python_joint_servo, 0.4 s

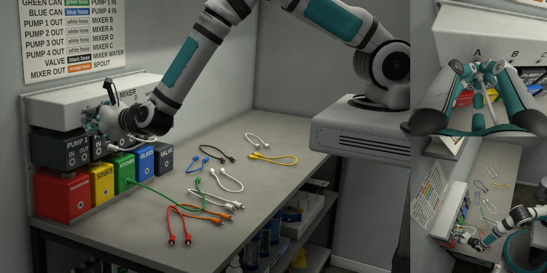R joints -36 52 96 59 -58 107, 745 266 298, 95 -22 -22, -31 -67 -67, 11, tips 0 -11 146, 11 -4 146, 9 12 146, -9 12 146, -12 -4 146. Torso joints 878. Base. Camera -115 1213 641, 46 -84 -29, -87 -49 3
arm.servo_j([-0.620, 0.914, 1.683, 1.024, -1.021, 1.862])
arm.gripper.move(0.011)
arm.move_thumb(0.000, -0.011, 0.146)
arm.move_index(0.011, -0.004, 0.146)
arm.move_middle(0.009, 0.012, 0.146)
arm.move_ring(-0.009, 0.012, 0.146)
arm.move_little(-0.012, -0.004, 0.146)
torso.move(0.878)
base.move(0.000, 0.000, 0.000)

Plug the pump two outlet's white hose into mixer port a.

arm.servo_j([-0.610, 0.931, 1.645, 1.026, -1.005, 1.845])
arm.gripper.move(0.021)
arm.move_thumb(0.000, 0.014, 0.127)
arm.move_index(-0.021, 0.006, 0.118)
arm.move_middle(-0.013, -0.017, 0.119)
arm.move_ring(0.013, -0.016, 0.117)
arm.move_little(0.020, 0.006, 0.119)
